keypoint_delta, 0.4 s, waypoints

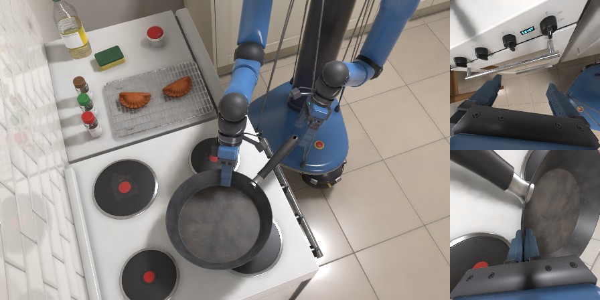R -6 1061 496, -9 84 -54, -14 -55 -83, 7. L 234 1130 693, -34 87 -36, 3 39 92, 94. Camera 2034, -1 87 49, 100 1 0

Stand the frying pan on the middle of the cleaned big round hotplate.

R371499569477494495473501508 L501499501499501500499501500
